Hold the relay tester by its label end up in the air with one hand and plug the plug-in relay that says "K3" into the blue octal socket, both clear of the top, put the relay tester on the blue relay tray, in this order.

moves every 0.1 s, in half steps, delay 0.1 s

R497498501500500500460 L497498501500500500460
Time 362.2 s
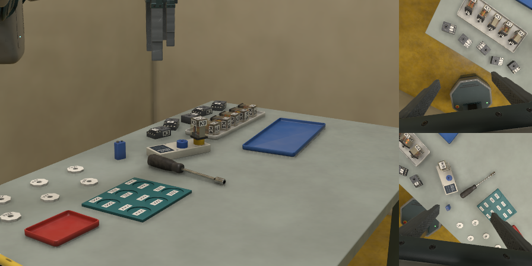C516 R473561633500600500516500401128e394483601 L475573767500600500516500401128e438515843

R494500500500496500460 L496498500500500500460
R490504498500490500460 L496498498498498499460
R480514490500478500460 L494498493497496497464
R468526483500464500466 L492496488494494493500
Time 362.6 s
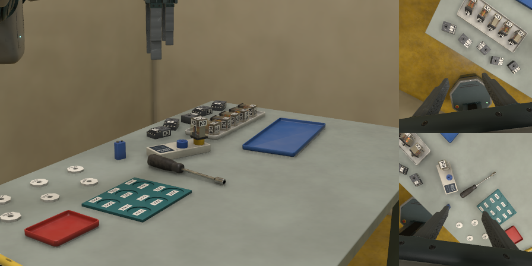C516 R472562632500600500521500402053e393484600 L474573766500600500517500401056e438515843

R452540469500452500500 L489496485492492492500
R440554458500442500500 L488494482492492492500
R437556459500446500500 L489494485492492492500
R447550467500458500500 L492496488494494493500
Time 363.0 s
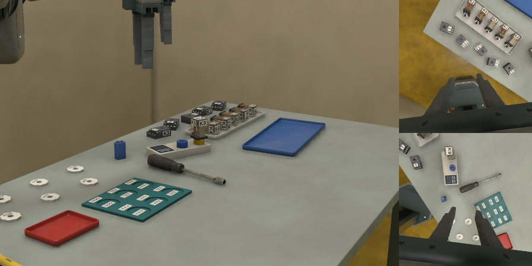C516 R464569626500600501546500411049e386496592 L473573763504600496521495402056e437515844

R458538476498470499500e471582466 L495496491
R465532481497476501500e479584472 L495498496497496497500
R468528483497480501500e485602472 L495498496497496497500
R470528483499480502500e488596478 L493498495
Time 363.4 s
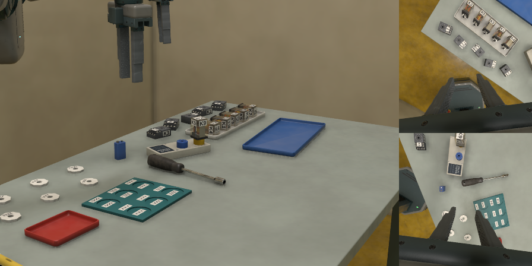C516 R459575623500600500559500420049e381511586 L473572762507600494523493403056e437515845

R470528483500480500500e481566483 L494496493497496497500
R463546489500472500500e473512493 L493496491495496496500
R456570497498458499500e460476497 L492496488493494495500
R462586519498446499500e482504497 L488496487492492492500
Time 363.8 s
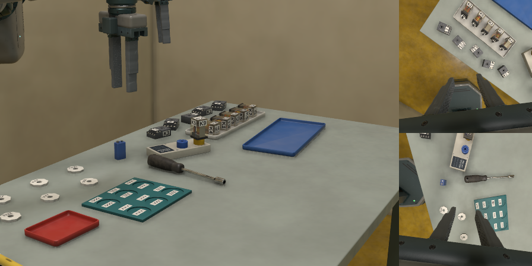C516 R454582620500600500570500429049e377516584 L472572760509599492525490404056e437515845

R482588544500438500500e513556495 L488494482490490492500
R509568568500440500500e555624499 L489494480490490492500
R531542582500442500500e588676512 L491496481490492492500
R548520593500446500500e614700532 L492496484492492494500
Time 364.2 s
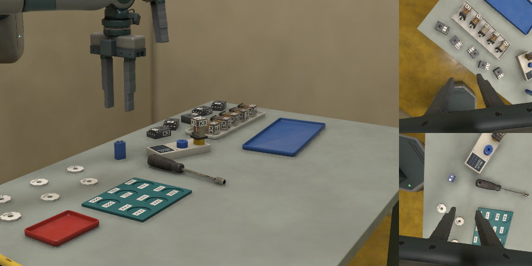C516 R454594629500600500589500455049e381528584 L471572757514598489530485406056e437516846

R562504601500450500500e637696556 L491494485492492494500
R573498610500452500500 L489494485492492494500
R584496621498450499500 L489494485492494492500
R597494633498446499500e667586608 L490494483492492492500
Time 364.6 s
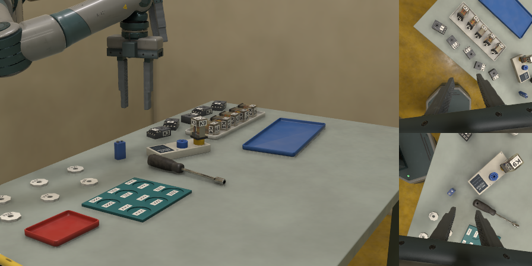C516 R464595644500600501598500480049e402556594 L470571755518597485533480408056e436516847

R607492644498444499500e665540614 L490494483490492494500
R615486651498442499500e661504618 L488494482490492494500
R619480657499440497500e652474619 L488494482490492494500
R622476661501438498500e642438617 L486494481490492494500
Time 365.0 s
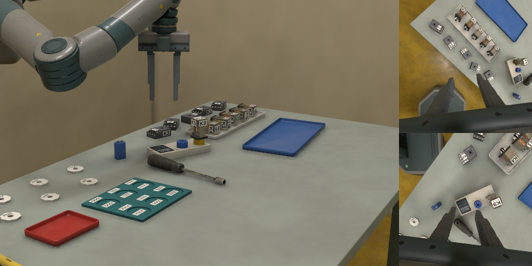C516 R482594667499600500599501511049e427560612 L468570752522596481536474410056e436516847

R624474661501436498500e631406617 L489494480490490492500
R622476661501434498500e619388621 L487494479489490491500
R619480657502436496500e607388629 L487494479488490493500
R615488651502436496500e592416638 L487494479488492493500
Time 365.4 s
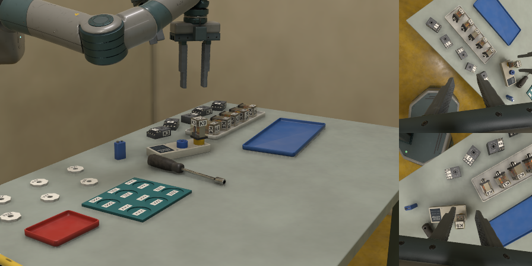C516 R501591692498600500589502545049e447545631 L467570748527594477539468414056e436516847

R608496646502436496500 L487492479488492493500
R598508640502436496500 L487492479488492493500
R587524635502436496500 L487492479488490493500
R576552626502440496500 L487494479488490493500
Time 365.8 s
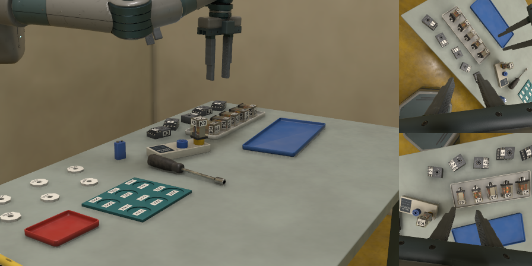C516 R517591714498600499569501572049e459538654 L465569745531591473542461418056e436517847

R566580614502448496500 L487494479488490493500
R551610592502462496500 L489494480490492494500
R537626567502476496500 L491494481490492494500
R522618541 L492494484491494496500
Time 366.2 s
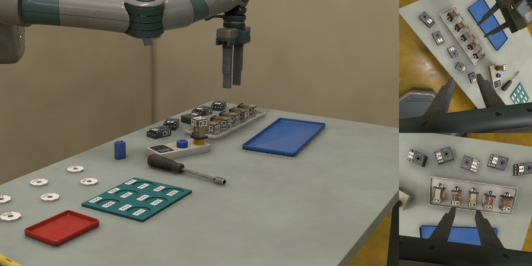C516 R526604730499600499550501587049e463544673 L464568742536588469545455423056e437518846

R511594522 L492496488
R503558508 L494496493496498498500
hold
R498510499 L496498498
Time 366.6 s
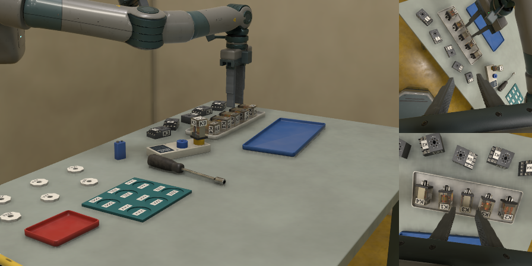C516 R528616733500600500548500588049e463550677 L463568741538587468545452425056e437519846

hold
hold
hold
hold
hold
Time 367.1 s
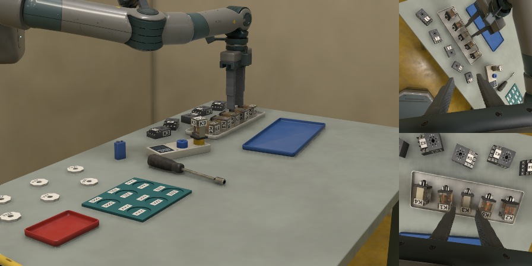C516 R528617733500600500548500588049e463550676 L463568740538587468545452425056e437519846

R496496500 L496496500
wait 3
R496498500
R498506499e502498510
R498516499500498500500
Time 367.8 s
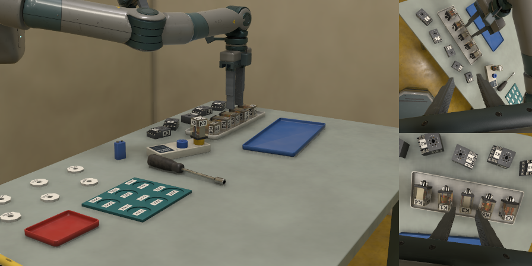C516 R527617733500600500548500588049e463550676 L463568740538587468545452425056e437519846

R500536500
R498552499 L497498501
R498562499
R498558499
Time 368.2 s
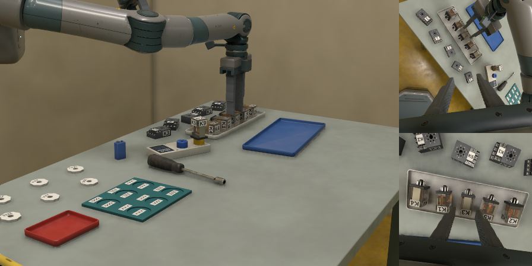C516 R528624733500600500547500588049e463553677 L463568740538587468545452425056e437519846

R497540501500500500500
R497524501
R497510501
hold
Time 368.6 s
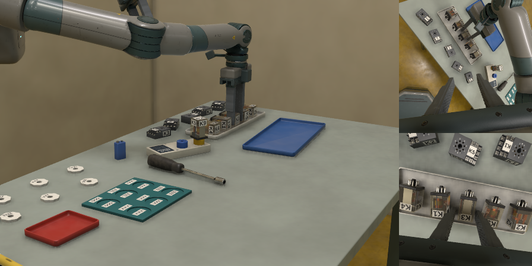C516 R528629733500600500547500588049e462556678 L463568740538587468545452425056e437519846

hold
R498498499500500500460
R498498499500500500460
R497496501500500500460
R497496501
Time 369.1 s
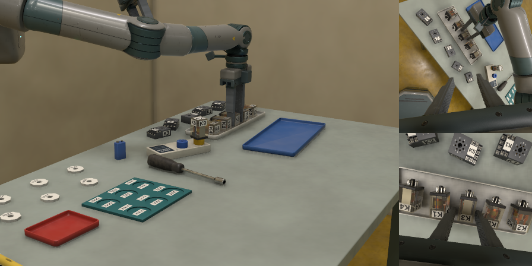C516 R528630733500600500547500588049e462556678 L463568740538587468545452425056e437519846

R497496501500500500460
R497498501500500500490
R496496500500500500490
R496496500500500500490
hold
R498498499
hold
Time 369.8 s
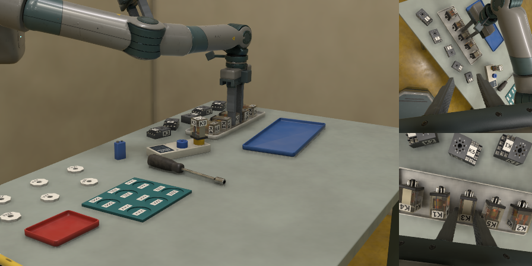C516 R528630733500600500547500588034e462556678 L463568740538587468545452425056e437519846

hold
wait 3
R497484501 L497500497498500499500
R497470501 L499502493496498498500
R496444500 L499504487494496498500
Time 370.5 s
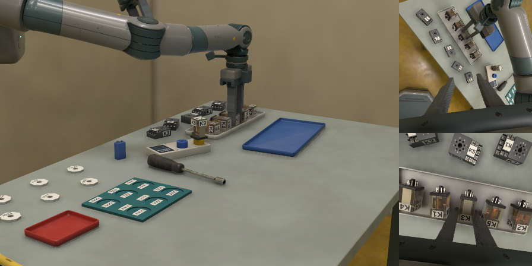C516 R528629733500600500547500588034e462556678 L463568740538587467545452425056e437519846

R494424498500504500500 L500506478493496497500
R484420491500512504500 L503508473491494496500
R470428483498522510500 L504510469489494495500
R452442474497536518500e501474481 L504510469489494495500e509522489
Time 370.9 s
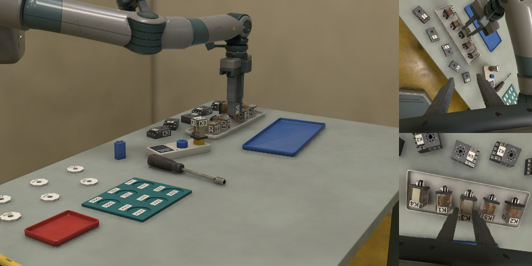C516 R527619732499600500550500587034e463551675 L464569737540585465546448428056e438522844

R436454465495548524500e498482473 L504510469487494495500e507522488
R426460459495558528500e495490465 L503510467487494495500
R419462456494562530500e492496458 L503510467487492495500
R417462455494564530500 L503510467487492495500
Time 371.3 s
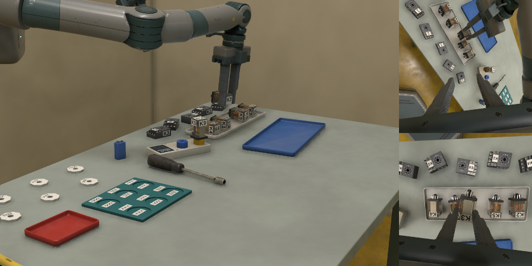C516 R516611726486599500572510568034e462549669 L465571731544581461548442434056e439525842

R416462457493566532500e487492447 L505510467487492495500
R416462457493566532500e486482440 L505510467487494495500
R418462458495566533500e484468433 L504510469489494495500
R417462459495566533500e481470430 L502512468489494495500
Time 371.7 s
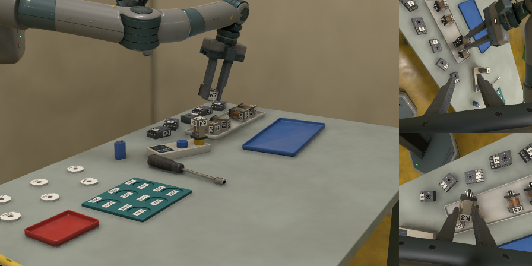C516 R504606719471596505589525539034e460546659 L466573726547577457549437440056e441529839

R417462459495566533500 L504510469489492495500
R419460460495566533500 L504510469488492493500
R419460460495566533500 L504510469487492495500
R418460462495566533500 L504510469487494495500
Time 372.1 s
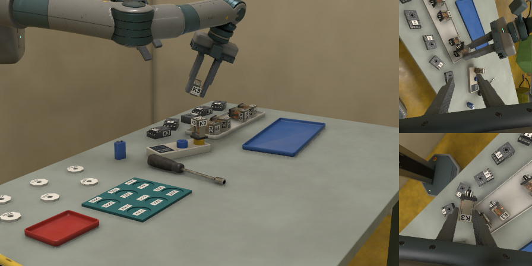C516 R493601713460591513592538510034e455544646 L467575722551574455549433445056e442534835

R420460463495564533500 L504510469487494495500
R422460464495564533500 L504510469487494495500
R422462464495564533500 L502510468487492495500
R426462465494564530500 L504510469489492495500
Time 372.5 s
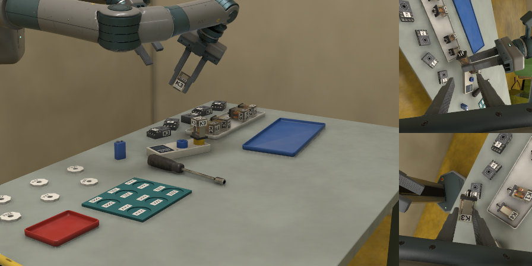C516 R482595707453584526582553478034e448545632 L468577717554569452549428451056e442540832

R431464467495560528500e439494417 L503508471490494494500e502544475
R444470473496548524500 L503506477492494494500e499550480
R458478481497536518500 L502504486e497552486
R474486489
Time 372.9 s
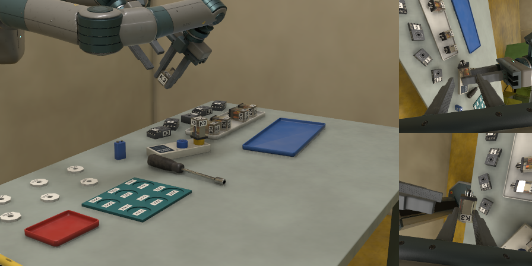C516 R472590702451578538564562454034e439544620 L469578712558565451549424457056e443547828

R486492497500512506500
L497498501498500499500
hold
R497496501500500500500
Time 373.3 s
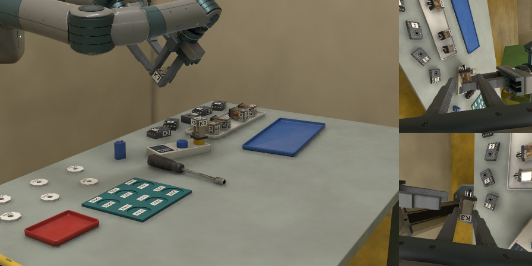C516 R470589701451577542558564450034e438544618 L469579711558564450549423458056e442549827

L497498501
L498500499
L502506496
L508512490499500502500
L518524482
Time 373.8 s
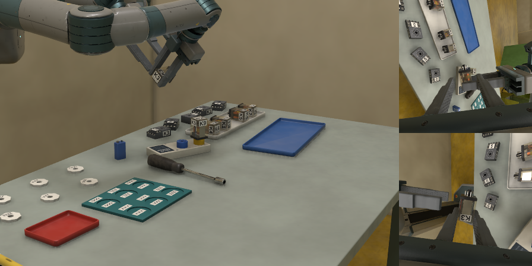C516 R470589701451577541558564450034e438543618 L469579711558564450549423458056e442550827

L528534475
L535542467
L538544466e499528476
L534538471
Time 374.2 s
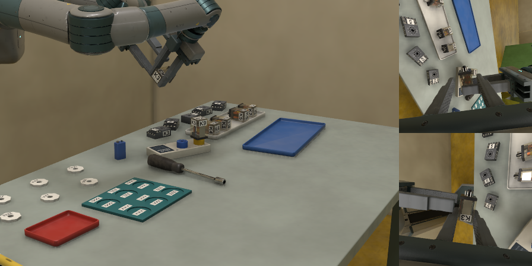C516 R470589701451577541558564450034e438543618 L474585707558565450550424458056e442554823

L525530476
L514518486
L508508492
hold
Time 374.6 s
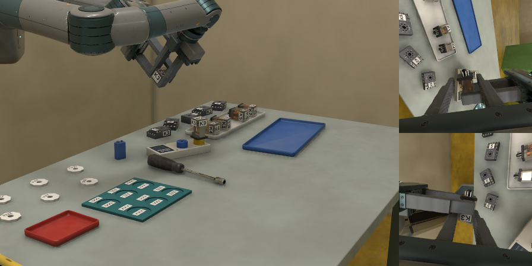C516 R470589701451577541558564450034e438544618 L478590703558565450550424458056e442556821

hold
hold
L497498501500500500460
L497498503500500500460
L497498503500500500460
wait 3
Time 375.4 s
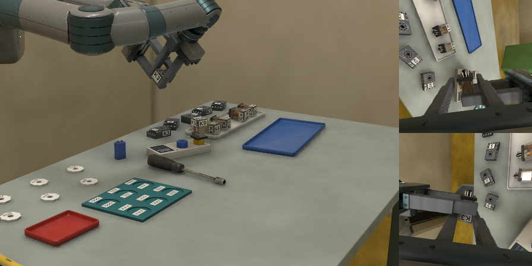C516 R470589701451577541558564450034e438544618 L478590703558565450549424458056e442556821

L499496502498500499460
L497498501500500500490
L497498501500500500490
L497498503500500500490
hold
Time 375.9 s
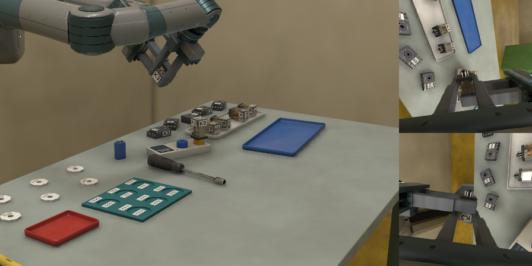C516 R470589701451577541558564450034e438544618 L478590703558564450549424459034e442556821

hold
hold
hold
R497498501501500498516
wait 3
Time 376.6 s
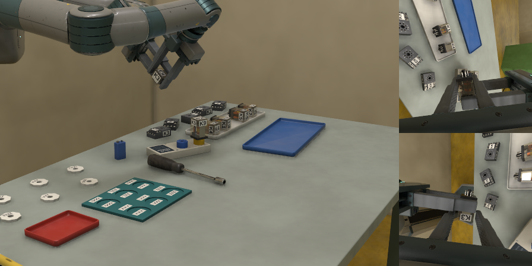C516 R470589701451577542558564450050e437544618 L478590703558565450550424459034e442557821

R503492499
R510480491
R520462482 L498496506
R532442470 L493494512
R533444457495502496500 L486492529
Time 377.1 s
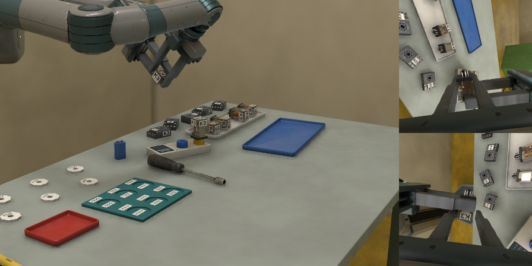C516 R472586699451577542558564450050e438542618 L478590703558565450549424459034e442557821

R525466445487506488500 L477488555e493494553
R510500422475512477500 L469486576e488494571
R498530395465518464500 L465484585e485492585
R491558369454522453540 L468486573e485494574
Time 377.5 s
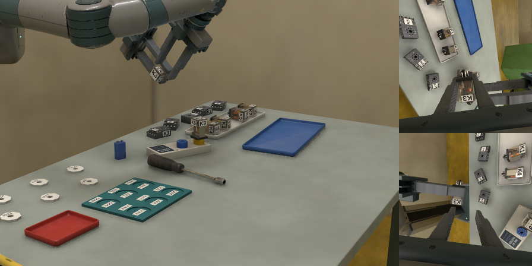C516 R476582690458583538560556443050e434538613 L475589711558564450549423459034e440556831

R488578350451526445500 L477490551
R489598348452528443500 L486494529
R490618357456528445500
R492624384464522455500
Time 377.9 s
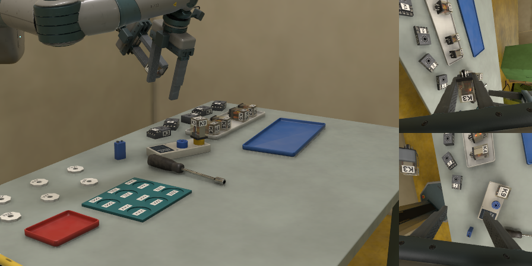C516 R475595667488598518562522425090e416537598 L472587719558564450549423459034e439555837

R492620421476514469500
R495600455487508479500
R496574479
R497546492 L497498503
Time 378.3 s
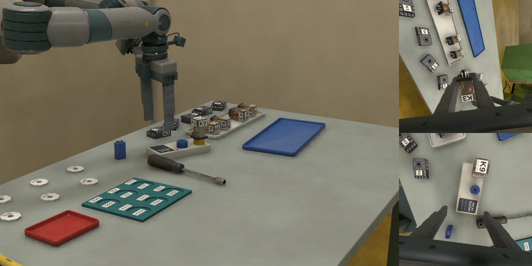C516 R474613654506600506557501418090e407541593 L472587719558564450549424459034e439555837

R496524498 L497498503
hold
hold
hold
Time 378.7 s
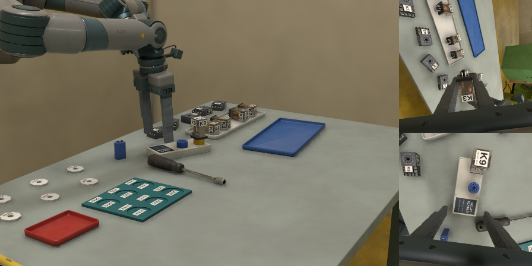C516 R474618654508600505557500418090e406541593 L472587719558564450549424459034e439555837

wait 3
R498496504
hold
hold
R498504504e507494503
R498514504499500502500e509498504
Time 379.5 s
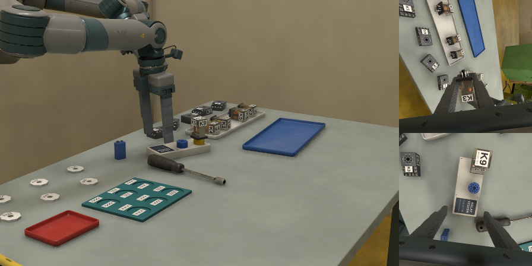C516 R474618654508600505557500418090e406541593 L472587719558565450549424459034e439555837

R498532504
R498550504
R497560503
R497556503
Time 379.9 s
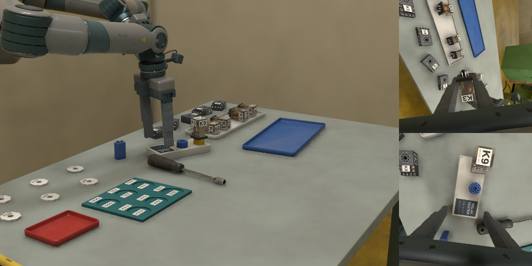C516 R474623654507600505557500418090e408543594 L472587719558564450549424459034e439555837

R497540501
R497524501
hold
hold
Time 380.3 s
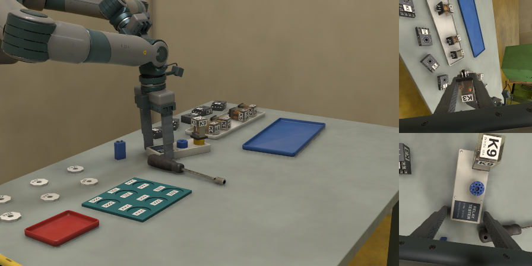C516 R474630654507600505557500418090e408544595 L472587719558565450549424459034e439555837

hold
R497498501500502500460 L498498504
R497498501500502500460
R497498501500500500460
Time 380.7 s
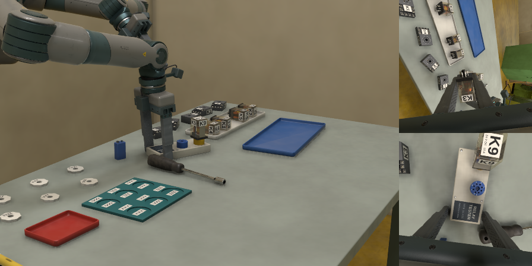C516 R474631654507600505557500418072e408544595 L472587719558564450549424459034e439555837

R497496501498500499490
R497496501500500500490
R499496502500500500490
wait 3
R497498501
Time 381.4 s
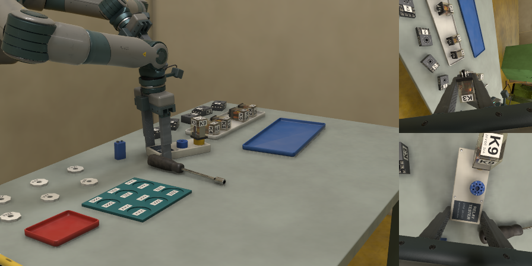C516 R474631654507600505557500418072e408544595 L472587720558565450549424459034e439555837

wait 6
R496486500 L500492504494500504500
R496470500 L505484509485498509500
R497444503 L515470517471496518500
R501422509 L522458524459494526500
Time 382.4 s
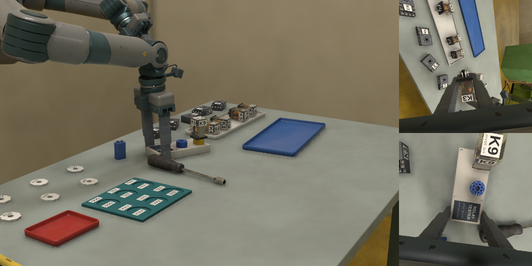C516 R474629654506600505557500418072e408544594 L473586720556564448552424462034e438557840

R503414529501502498500 L530448532447492534500e462530577
R508420555499504497500 L534442533441490538500
R514432592501506498500 L539436538436490539500
R521442621501508498500 L539436538436490541500
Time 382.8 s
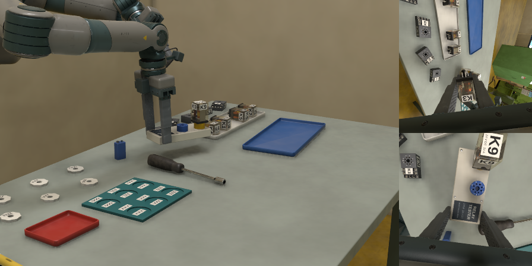C516 R474617659507600504556500417072e412542596 L477579724548558434567427485034e431561852

R525448644501510498500e609500575 L540438538436490541500
R527448654501510498500 L540444540436488541500
R525448660501510498500 L542456541436488541500
R525448660501510498500 L542466541434488540500
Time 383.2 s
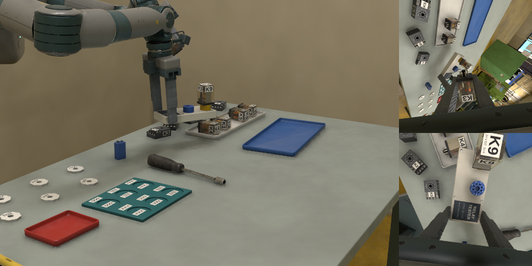C516 R478609680507600504551500414072e429542609 L484570730540542419582443511034e424569860

R525448660501510498500 L543476542434488540500e453566524
R525448660502510496500 L543480544436488541500e455566516
R525448660502510496500 L544484544436488539500e456568508
R524450653502510496500 L543484544439490538500e458572496
